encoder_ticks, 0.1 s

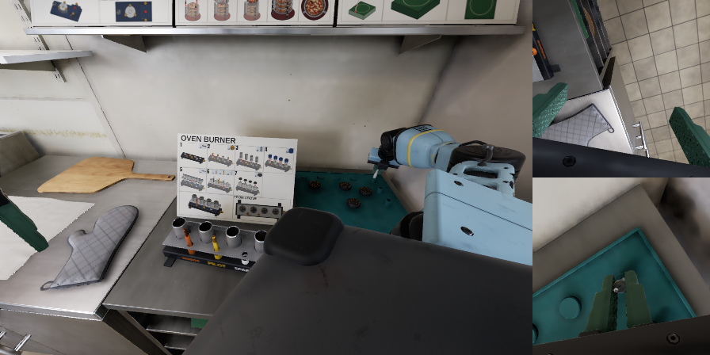R joints 115 110 -111 57 82 -54 -148, 122 -923 67, 8 -43 -90, -98 -18 0, 10. L joints 142 16 -100 90 -57 91 -108, 431 31 339, 0 0 -100, 0 100 0, 110. Torso joints 473. Base. Head -55 36. Camera 118 -72 539, 46 -66 -59, -82 -57 0
3358,3301,782,2691,2981,1436,362,10,3666,2229,916,3074,1400,3082,816,110,473,0,0,2048,1422,2458

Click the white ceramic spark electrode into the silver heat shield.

3345,3307,816,2701,2971,1416,361,0,3666,2230,916,3075,1400,3082,816,110,473,0,0,2048,1423,2458
